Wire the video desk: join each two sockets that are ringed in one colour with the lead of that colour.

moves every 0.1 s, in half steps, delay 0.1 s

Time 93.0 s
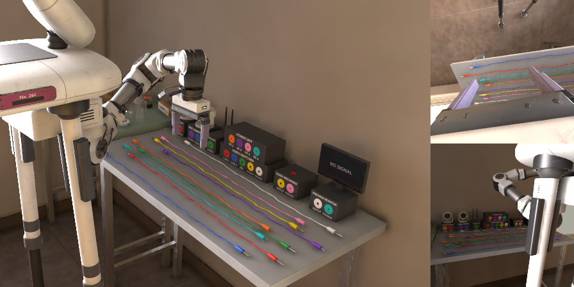C524 R491650580501600499430501571110e450620656

hold
B503497505
B509490519
B518482537
B525475551
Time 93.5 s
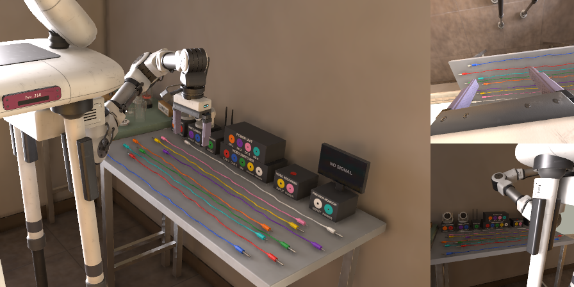C524 R492650584501600500427501569110e450620658

B529471559
B530471559
B526475553
B520481540
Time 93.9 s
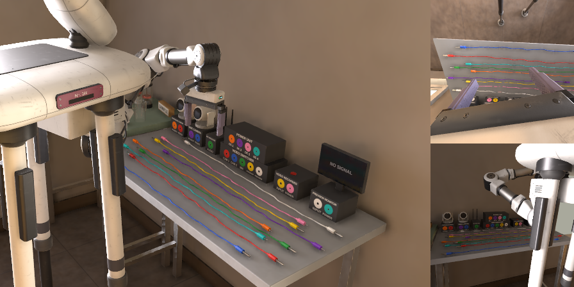C524 R501650605501600500417501555110e446620670

B511489522
hold
hold
hold
